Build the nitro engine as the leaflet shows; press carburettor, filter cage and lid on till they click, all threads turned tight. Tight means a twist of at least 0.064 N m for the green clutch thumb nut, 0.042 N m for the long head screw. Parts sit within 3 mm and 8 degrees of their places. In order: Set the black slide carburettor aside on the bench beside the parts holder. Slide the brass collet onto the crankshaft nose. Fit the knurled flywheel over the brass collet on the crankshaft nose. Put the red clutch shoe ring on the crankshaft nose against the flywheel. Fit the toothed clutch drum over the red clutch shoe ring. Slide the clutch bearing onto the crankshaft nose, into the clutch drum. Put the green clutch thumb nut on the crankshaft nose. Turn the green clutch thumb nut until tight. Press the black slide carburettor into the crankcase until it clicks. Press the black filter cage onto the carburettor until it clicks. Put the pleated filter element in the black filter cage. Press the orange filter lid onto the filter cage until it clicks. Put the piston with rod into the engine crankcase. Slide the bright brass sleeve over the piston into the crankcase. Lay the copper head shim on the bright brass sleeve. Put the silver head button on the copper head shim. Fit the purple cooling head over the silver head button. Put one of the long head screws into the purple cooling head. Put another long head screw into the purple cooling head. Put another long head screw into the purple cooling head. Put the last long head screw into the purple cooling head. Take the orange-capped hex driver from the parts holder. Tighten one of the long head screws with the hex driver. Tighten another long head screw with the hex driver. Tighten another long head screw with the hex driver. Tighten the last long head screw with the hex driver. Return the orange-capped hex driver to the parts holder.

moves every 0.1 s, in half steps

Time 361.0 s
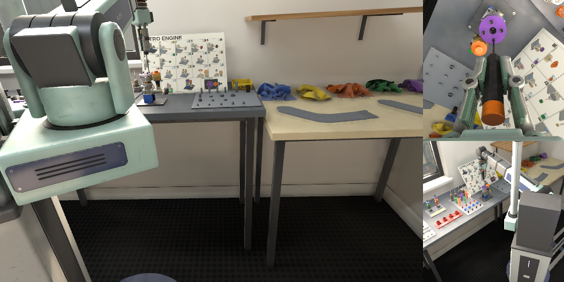C527 R432519519500600499444500583017e433470495

R500504500502580498500
R500504500500566500500
R500504502500560500500
R500504502500564500500
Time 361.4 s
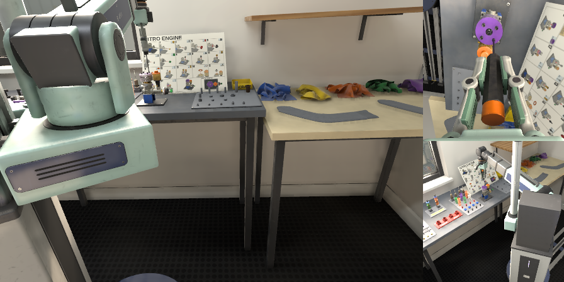C527 R432519519500600500477500597017e433470495

R500504500500590500500
R500504500500622500500
R500504500500650500500
R500504500500664500500
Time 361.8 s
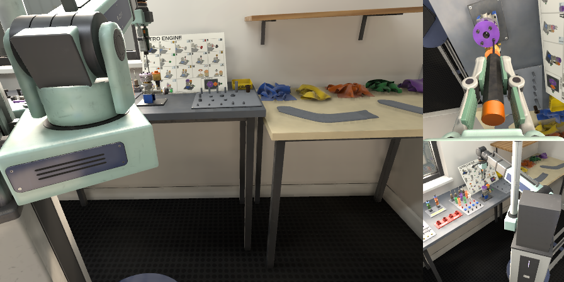C527 R432519519500600499535501594017e433470495

R500504500500668500500
R500504500500660500500
R500498500
R500492500500544500500
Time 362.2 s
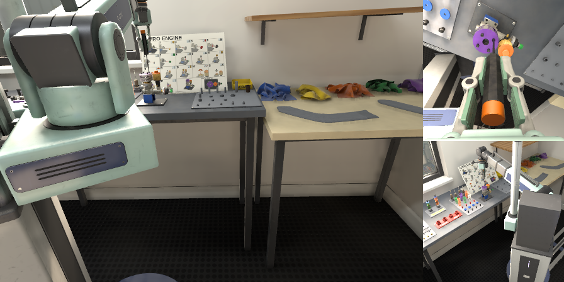C527 R433519519499600500592501538017e433470495

R500492500500462500500
R500492500500400500500
R500496500500360500500
R500498500500342500500
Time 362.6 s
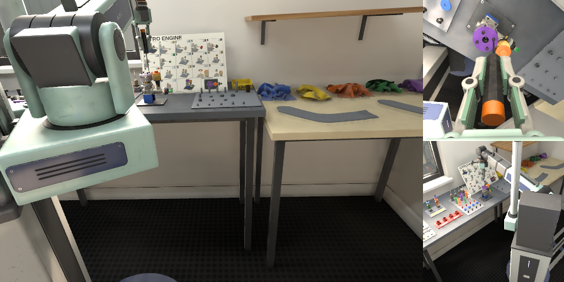C527 R432518519500600500575501566017e433469495

R500500500500336500500
R500500500500334500500
R500500500500332500500
R500500500500332500500
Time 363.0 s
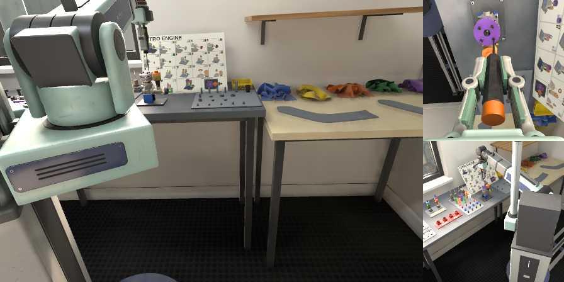C527 R432518519500600500498500600017e433469495

R500500500500332500500
R500500500500332500500
R500500500500332500500
R500500500500330500500
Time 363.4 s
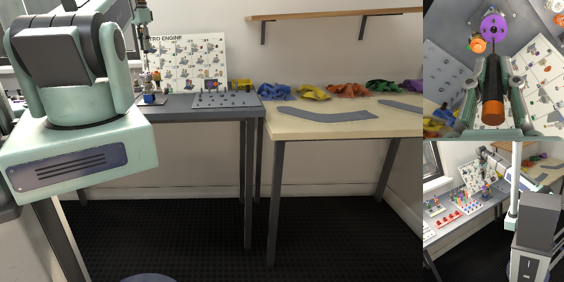C527 R432518519500600500428500570017e433469495

R500500500500330500500
R500500500500330500500
R500500500500332500500
R500500500500332500500
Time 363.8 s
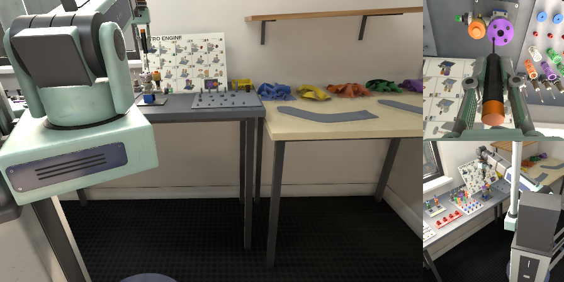C527 R432518519500600500403500477017e433469495

R500500500500332500500
R500500500500332500500
R500500500500332500500
R500500500500332500500
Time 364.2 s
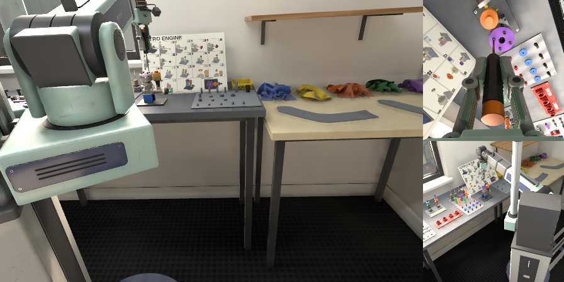C527 R433518519500600500456500410017e433469495

R500500500500330500500
R500500500500330500500
R500500500500330500500
R500500500500332500500
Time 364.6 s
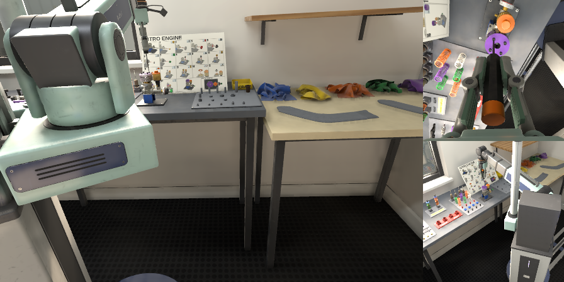C527 R433518519500600500543500410017e433469495

R500498500500332500500
R500498500500340500500
R500498500500380500500
R500500500
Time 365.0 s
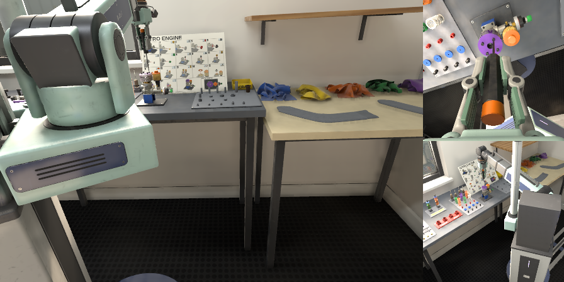C527 R433518519500600500596500471017e433469495

R500500500500468500500
hold
hold
hold
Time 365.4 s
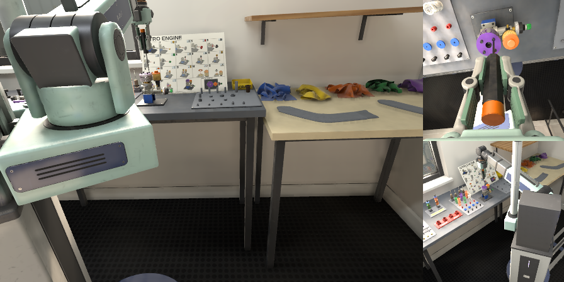C527 R433518519500600500599500485017e433469495

hold
R500506500500506500500
R500512500500520500500
R500512500500560500500
R500508500500606500500
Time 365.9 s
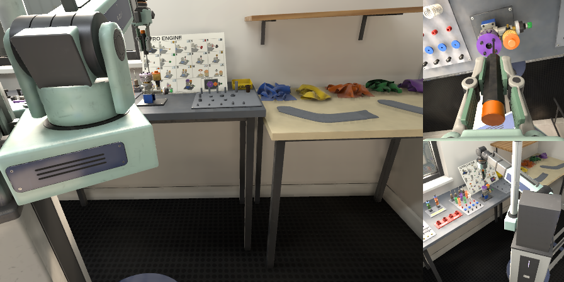C527 R432519519500600500597500475017e433470495

R500504500500642500500
R500504500500660500500
R500504500500668500500
R500504500500670500500
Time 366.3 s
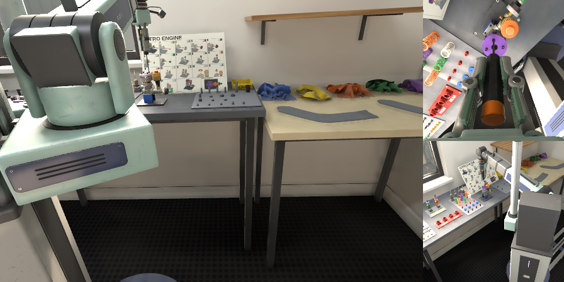C527 R433519519500600500553500415017e433470495

R500504500500670500500
R500504500500670500500
R498504500500672500500
R498504500500666500500
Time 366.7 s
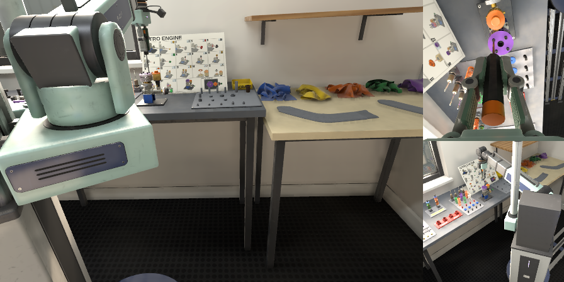C527 R433519519500600500466500406017e433470495

R498504500500638500500
R500504502500606500500
R500504502500580500500
R500504502500566500500
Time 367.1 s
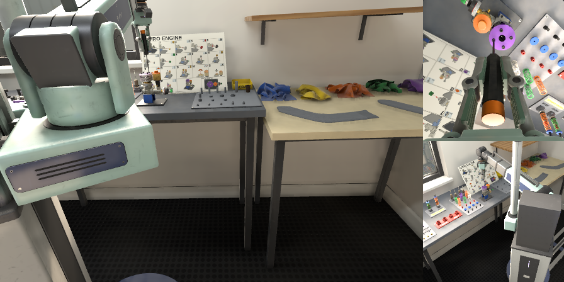C527 R432519519500600500416500445017e433470495

R500504502500560500500
R500504500500562500500
R500504500502590500500
R500504500502622500500
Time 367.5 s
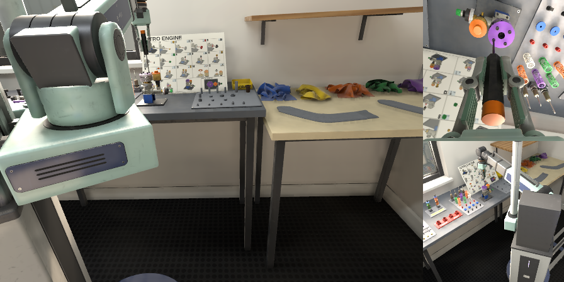C527 R432519519500600500404500471017e433470495

R500504500502650500500
R500504502500664500500
R500504502500668500500
R500504502500670500500
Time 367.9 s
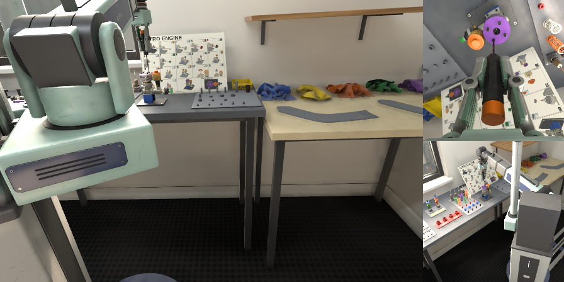C527 R432519519500600500416501554017e433470495

R500504500502672500500
R500504500502672500500
R500504500502672500500
R500504500500672500500
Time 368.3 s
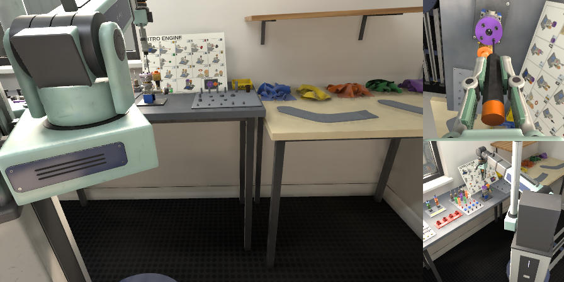C527 R432519519500600500490500599017e433470495

R500504502500672500500
R500504500500670500500
R500504500500670500500
R500504500500662500500
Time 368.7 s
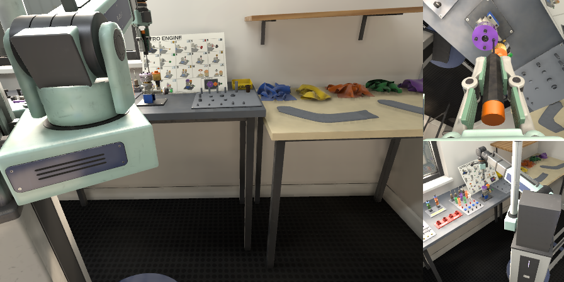C527 R432519519500600500571500570017e433470495

R500502500500618500500
R500500500500566500500
R500498500500522500500
R500496500500500500500
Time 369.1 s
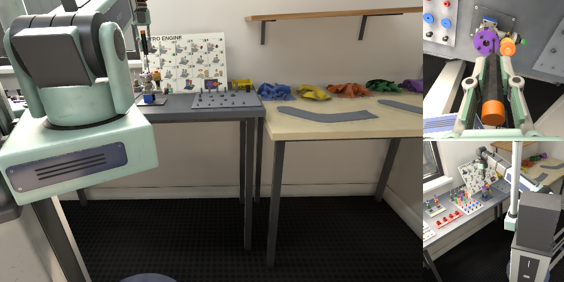C527 R432519519500600500596500528017e433470495

R500494500500490500500
R500492500500480500500
R500494500500442500500
R500496500500398500500
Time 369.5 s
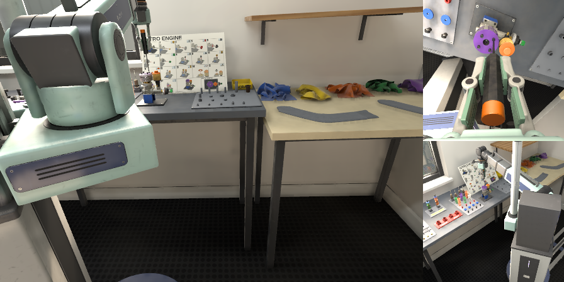C527 R432518519500600500593500538017e433469495

R500498500500360500500
R500500500500342500500
R500500500500336500500
R500500500500334500500
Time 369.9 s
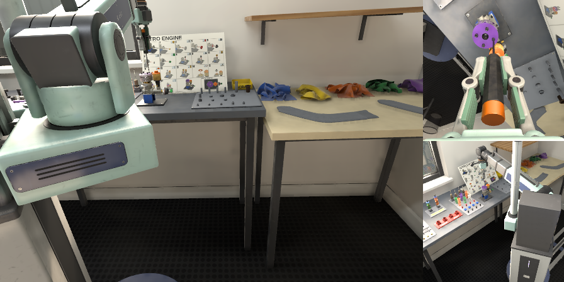C527 R432518519500600500541500591017e433469495

R500500500500332500500
R500500500500332500500
R500500500500332500500
R500500500500332500500
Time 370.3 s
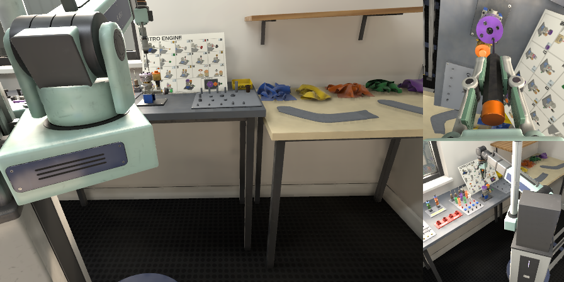C527 R432518519500600500455500589017e433469495

R500500500500332500500
R500500500500330500500
R500500500500330500500
R500500500500330500500
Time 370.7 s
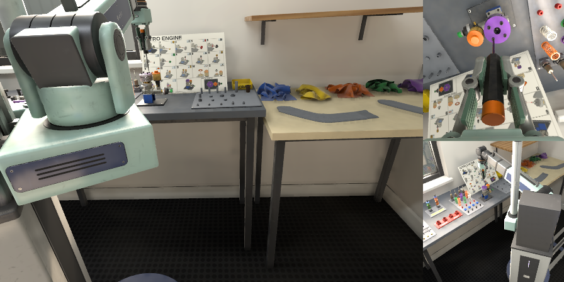C527 R432518519500600500402500521017e433469495

R500500500500332500500
R500500500500332500500
R500500500500332498500
R500500500500332500500
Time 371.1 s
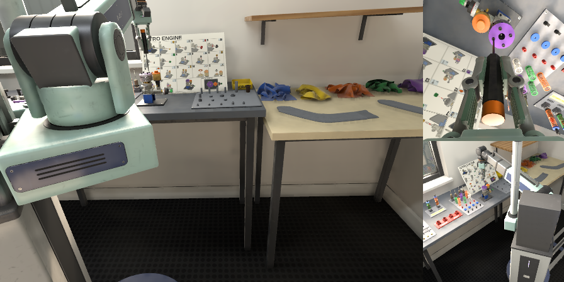C527 R432518519500600500422500437017e433469495

R500500500500332500500
R500500500500332500500
R500500500500330500500
R500500500500330500500
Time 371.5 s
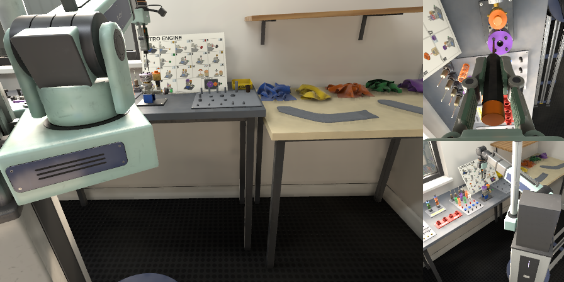C527 R432518519500600500499500400017e433469495

R500500500500330500500
R500500500500332500500
R500498500500332500500
R500498500500340500500
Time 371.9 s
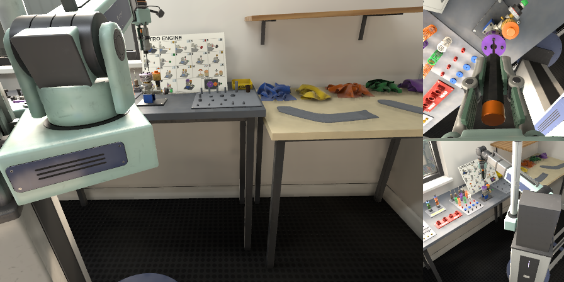C527 R432518519500600500577500437017e433469495

R500498500500380500500
R500500500
hold
hold
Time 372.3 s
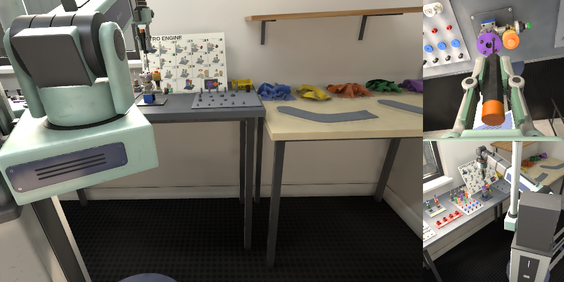C527 R432518519500600500599500483017e433469495

R500500500500496500500
hold
hold
hold
R500506500500506500500
